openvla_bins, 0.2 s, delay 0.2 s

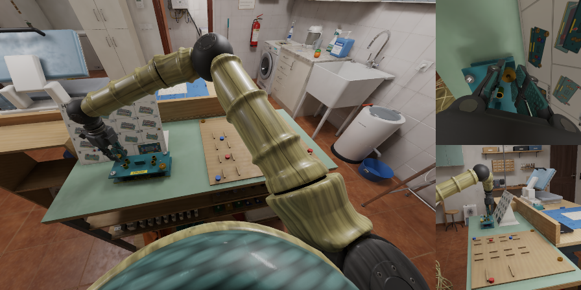R -465 48 670, 0 70 71, 30 -68 67, 23. Base. Head -19 46. Camera 597, 0 -70 -71

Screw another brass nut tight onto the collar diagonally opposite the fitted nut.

128 128 128 127 189 188 44 128 128 128 128 128
